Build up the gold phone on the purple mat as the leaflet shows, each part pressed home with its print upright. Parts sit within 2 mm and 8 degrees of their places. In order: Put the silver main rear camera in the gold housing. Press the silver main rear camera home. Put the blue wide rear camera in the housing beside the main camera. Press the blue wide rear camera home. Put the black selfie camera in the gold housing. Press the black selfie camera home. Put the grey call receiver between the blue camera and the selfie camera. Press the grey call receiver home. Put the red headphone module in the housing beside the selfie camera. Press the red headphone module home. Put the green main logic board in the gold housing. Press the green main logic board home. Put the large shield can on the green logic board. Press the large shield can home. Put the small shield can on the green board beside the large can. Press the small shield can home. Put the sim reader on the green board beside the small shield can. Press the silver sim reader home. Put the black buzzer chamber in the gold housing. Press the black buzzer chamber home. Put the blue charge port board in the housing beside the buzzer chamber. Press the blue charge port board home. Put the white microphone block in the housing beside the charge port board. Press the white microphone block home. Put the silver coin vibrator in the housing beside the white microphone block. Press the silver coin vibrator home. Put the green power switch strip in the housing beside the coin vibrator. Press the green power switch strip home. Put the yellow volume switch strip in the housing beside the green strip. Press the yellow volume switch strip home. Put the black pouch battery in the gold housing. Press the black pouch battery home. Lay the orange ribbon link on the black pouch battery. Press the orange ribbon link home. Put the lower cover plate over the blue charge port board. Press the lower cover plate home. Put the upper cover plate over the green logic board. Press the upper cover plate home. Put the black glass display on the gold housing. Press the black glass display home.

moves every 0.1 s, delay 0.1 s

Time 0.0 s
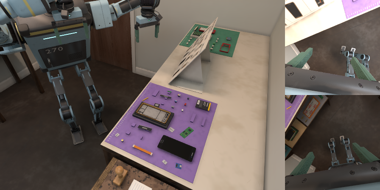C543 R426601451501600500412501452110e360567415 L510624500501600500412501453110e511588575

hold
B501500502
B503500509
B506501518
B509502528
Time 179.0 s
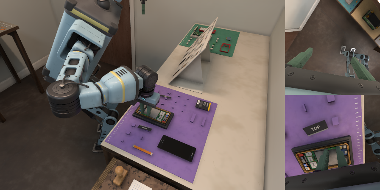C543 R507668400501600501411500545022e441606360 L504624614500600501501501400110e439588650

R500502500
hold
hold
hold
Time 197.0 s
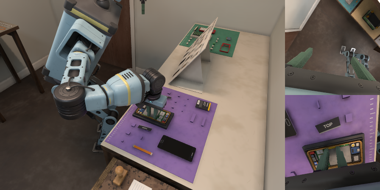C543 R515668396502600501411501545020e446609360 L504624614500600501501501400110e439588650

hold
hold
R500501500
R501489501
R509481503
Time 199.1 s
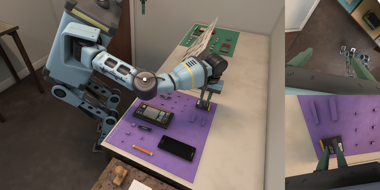C543 R580664418501600501409501540020e506624397 L504624614500600501501501400110e439588650

hold
R500503499500500500540
R500506499500500500540
R500507499500500500540
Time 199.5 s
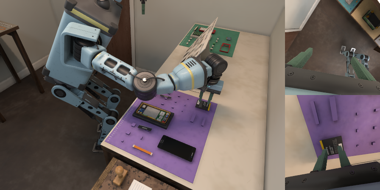C543 R580665418502600501408501540037e506624397 L504624614500600501501501400110e439588650

R500506500500500500534
R500505500
R500506500
R500506500
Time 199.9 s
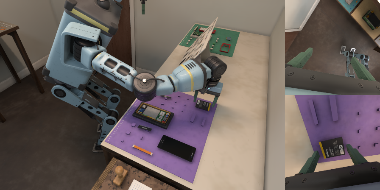C543 R580668418502600500409501540078e505625397 L504624614500600501501501400110e439588650

R500506500
R500506500
R500505500
hold
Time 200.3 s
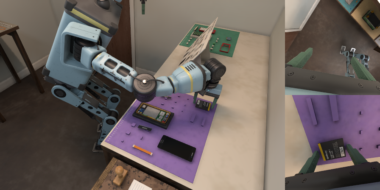C543 R580670418501600500409501540078e505626397 L504624614500600501501501400110e439588650

R500501500
hold
hold
R500499500500500500487
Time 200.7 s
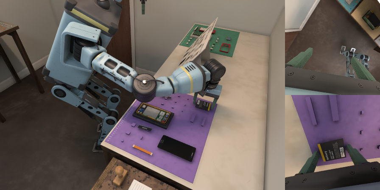C543 R580671418502600500409501540078e505626397 L504624614500600501501501400110e439588650

hold
hold
hold
R500499500
R500494500
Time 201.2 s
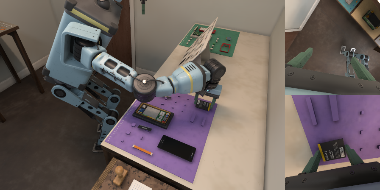C543 R580671418502600500408501540068e505626397 L504624614500600501501501400110e439588650

R500488500
R500481500
R499477500
R492479499
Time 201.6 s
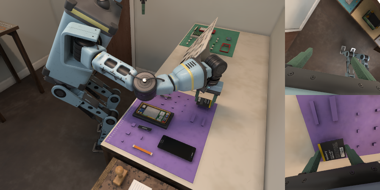C543 R580664418502600501408501540068e505624397 L504624614500600501501501400110e439588650

R482486496
R470494493500501500500
R459498491
R451499490501501500500e462496461
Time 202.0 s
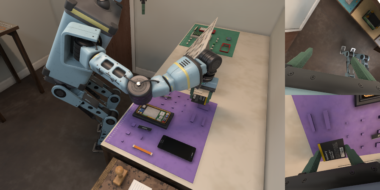C543 R570659415502600500409502541068e500623390 L504624614500600501501501400110e439588650

R446500489e458491461
R444501488501502501500
R443501488
R443500488
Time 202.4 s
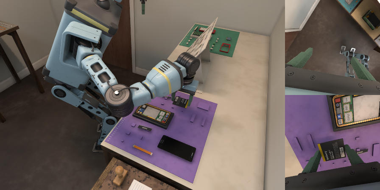C543 R546659410502600501410501543068e482621373 L504624614500600501501501400110e439588650

R444500489501501501500
R449500490501502501500
R455500490
R466505493
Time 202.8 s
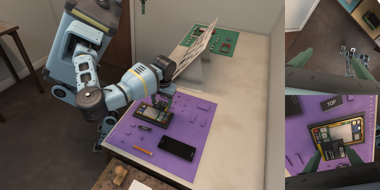C543 R523659406502600501411501545068e460616363 L504624614500600501501501400110e439588650

R477510495
R488516497
R497518499
R500514500
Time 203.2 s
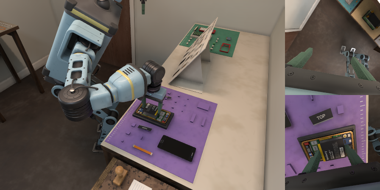C543 R514665404501600502411500545068e449610360 L504624614500600501501501400110e439588650

R500508500
R500503500
hold
hold
R500500500500500500505
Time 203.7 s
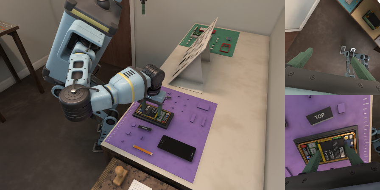C543 R514668404501600502411500545068e449611360 L504624614500600501501501400110e439588650

hold
hold
hold
R500498500
R500494500
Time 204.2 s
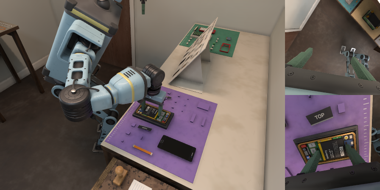C543 R514668404501600502411500545073e449611360 L504624614500600501501501400110e439588650

R500494500
R500497500
hold
hold
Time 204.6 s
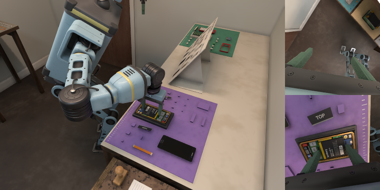C543 R514666404501600502411500545073e449611360 L504624614500600501501501400110e439588650

R500500500500500500460
R500500500500500500460
R500500500500500500460
R500500500500500500466
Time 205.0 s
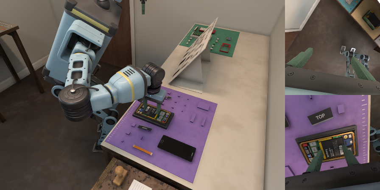C543 R514666404501600502411500545047e449611360 L504624614500600501501501400110e439588650

hold
hold
R500501500
R500505501
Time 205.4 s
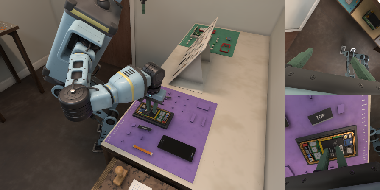C543 R514666404501600502411500545020e449611360 L504624614500600501501501400110e439588650

R500510501
R501512500
R501512500
hold
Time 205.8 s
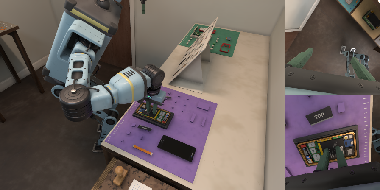C543 R514668404501600502411501545020e449611360 L504624614500600501501501400110e439588650

R500513500
R500513500500501500500
hold
hold
R501500500
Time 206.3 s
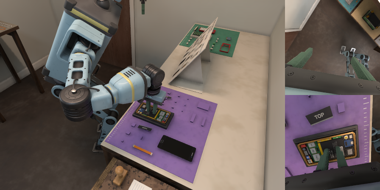C543 R514668404501600501411501545020e449611360 L504624614500600501501501400110e439588650

R500489499500502500500
R499481492500507499500
R496481484500515499500
R494488472500526500500
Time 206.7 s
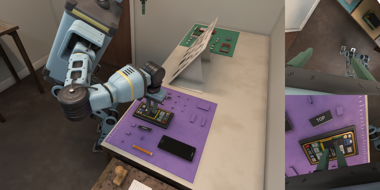C543 R514663401501600501414500552020e448610360 L504624614500600501501501400110e439588650

R492494462500535500500
R490497454500541500500
R489499450500546500500
R488502448500548500500e475488502
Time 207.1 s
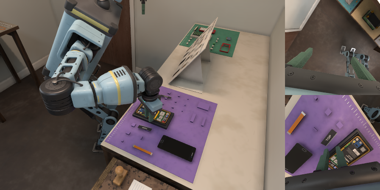C543 R510661384501600501455500589020e437603360 L504624614500600501501501400110e439588650

R489506449500546500500e480492502
R490511452499543500500
R490515458499538500500
R493514469500529500500
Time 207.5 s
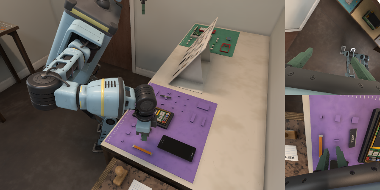C543 R506664362502600501522499598020e429598361 L504624614500600501501501400110e439588650

R496512479500520500500
R498508489499510500500
hold
hold
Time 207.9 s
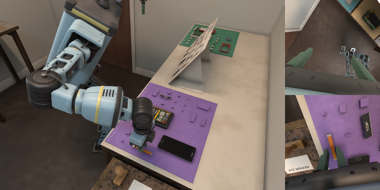C543 R504669354502600500546499589020e428597361 L504624614500600501501501400110e439588650

hold
R500504500
R500508500
R500508500
